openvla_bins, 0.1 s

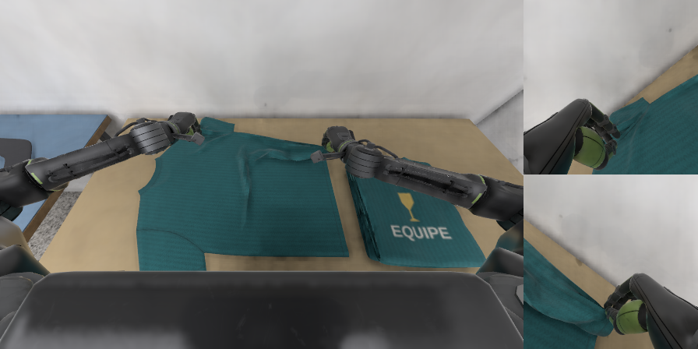R 227 -100 621, 1 17 98, 0 -99 17, 0, tips 15 50 120, 19 59 126, 3 57 126, -12 51 122, -28 53 109. L -230 -140 621, 3 23 97, -9 97 -23, 0, tips 11 -38 121, 23 -51 126, 4 -51 126, -12 -51 122, -27 -53 109. Base. Head 0 57. Camera 548, 0 -54 -84

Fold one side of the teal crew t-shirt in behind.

128 128 128 128 128 128 0 128 128 128 128 128 128 128 128 128 128 128 128 128 128 128 128 128 128 128 128 128 0 129 128 129 128 128 128 128 128 128 128 128 128 128 128 128 128 128 128 128 128
